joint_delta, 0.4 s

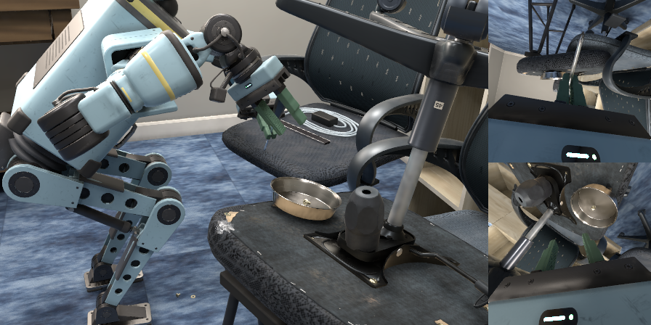R joints 139 126 -61 130 87 -82 -35, 345 -590 836, 57 -30 -76, -43 68 -59, 48. L joints 117 -3 -87 100 54 -39 22, 422 -279 676, 4 -86 -50, 100 5 0, 4. Torso joints 122. Camera -22 -1484 1227, 27 86 -44, 96 -29 1

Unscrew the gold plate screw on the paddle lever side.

R478372532479686429678500 L499501500500500502499496
